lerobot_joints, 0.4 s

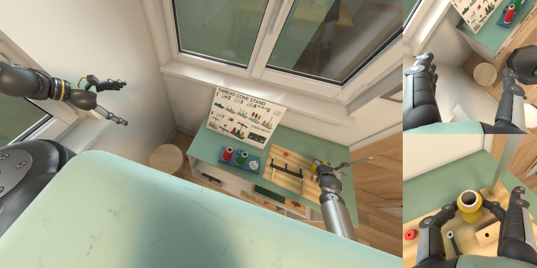R joints -9 30 1 82 7 -30 131, 559 -563 93, 71 -41 -58, -51 -86 -1, 40, tips 0 -29 145, 23 85 143, 0 28 146, -23 87 141. L joints 84 126 -75 138 -53 22 138, 354 421 463, 56 -36 -75, -80 -49 -36, 126, tips 0 76 145, 23 -74 147, 0 -74 147, -23 -74 147. Torso joints 846. Base. Camera 116 22 837, 48 16 -86, 32 -95 0
{"right_j1.pos": -8.6, "right_j2.pos": 30.3, "right_j3.pos": 1.4, "right_j4.pos": 82.0, "right_j5.pos": 6.6, "right_j6.pos": -29.5, "right_j7.pos": 131.0, "right_grip.pos": 32, "right_thumb_x.pos": 0.0, "right_thumb_y.pos": -29.2, "right_thumb_z.pos": 144.6, "right_index_x.pos": 23.0, "right_index_y.pos": 84.8, "right_index_z.pos": 142.6, "right_middle_x.pos": 0.0, "right_middle_y.pos": 28.4, "right_middle_z.pos": 146.1, "right_ring_x.pos": -23.0, "right_ring_y.pos": 86.7, "right_ring_z.pos": 141.4, "left_j1.pos": 84.4, "left_j2.pos": 126.2, "left_j3.pos": -74.7, "left_j4.pos": 137.6, "left_j5.pos": -53.3, "left_j6.pos": 21.8, "left_j7.pos": 137.7, "left_grip.pos": 100, "left_thumb_x.pos": 0.0, "left_thumb_y.pos": 75.8, "left_thumb_z.pos": 144.9, "left_index_x.pos": 23.0, "left_index_y.pos": -74.1, "left_index_z.pos": 146.5, "left_middle_x.pos": 0.0, "left_middle_y.pos": -74.1, "left_middle_z.pos": 146.5, "left_ring_x.pos": -23.0, "left_ring_y.pos": -74.1, "left_ring_z.pos": 146.5, "t1.pos": 846.2, "forward.pos": 0.0, "left.pos": 0.0, "turn_left.pos": 0.0}

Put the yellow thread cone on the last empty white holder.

{"right_j1.pos": -12.8, "right_j2.pos": 32.7, "right_j3.pos": 3.4, "right_j4.pos": 90.9, "right_j5.pos": 3.6, "right_j6.pos": -33.8, "right_j7.pos": 132.9, "right_grip.pos": 20, "right_thumb_x.pos": 0.0, "right_thumb_y.pos": -16.0, "right_thumb_z.pos": 140.9, "right_index_x.pos": 23.0, "right_index_y.pos": 88.8, "right_index_z.pos": 139.8, "right_middle_x.pos": 0.0, "right_middle_y.pos": 6.3, "right_middle_z.pos": 139.3, "right_ring_x.pos": -23.0, "right_ring_y.pos": 85.4, "right_ring_z.pos": 141.6, "left_j1.pos": 84.4, "left_j2.pos": 126.3, "left_j3.pos": -74.8, "left_j4.pos": 137.6, "left_j5.pos": -53.2, "left_j6.pos": 21.8, "left_j7.pos": 137.6, "left_grip.pos": 100, "left_thumb_x.pos": 0.0, "left_thumb_y.pos": 75.8, "left_thumb_z.pos": 144.9, "left_index_x.pos": 23.0, "left_index_y.pos": -74.1, "left_index_z.pos": 146.5, "left_middle_x.pos": 0.0, "left_middle_y.pos": -74.1, "left_middle_z.pos": 146.5, "left_ring_x.pos": -23.0, "left_ring_y.pos": -74.1, "left_ring_z.pos": 146.5, "t1.pos": 846.5, "forward.pos": 0.0, "left.pos": -0.1, "turn_left.pos": 0.0}
